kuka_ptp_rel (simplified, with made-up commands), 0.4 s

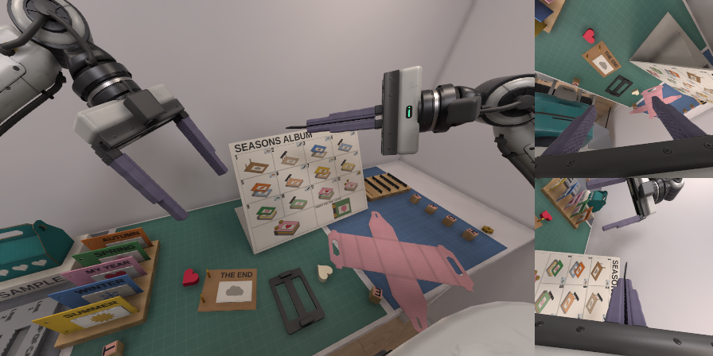R joints -18 71 54 129 -70 55 -78, 438 -282 1132, 74 62 -27, 43 -12 89, 2. L joints 94 10 -61 68 -65 104 111, 427 -44 1061, -35 -43 -83, 67 -73 10, 106. Torso joints 278. Base. Head -26 36. Camera 149 -38 1263, 73 -35 -58, -43 -90 0

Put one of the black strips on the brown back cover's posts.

R: PTP_REL {A1 2.31, A2 20.86, A3 -13.97, A4 0.87, A5 14.82, A6 -10.07, A7 -15.83}
R: GRIP(0.0)
L: PTP_REL {A1 2.91, A2 -3.42, A3 -0.30, A4 -9.58, A5 5.51, A6 1.52, A7 -8.11}
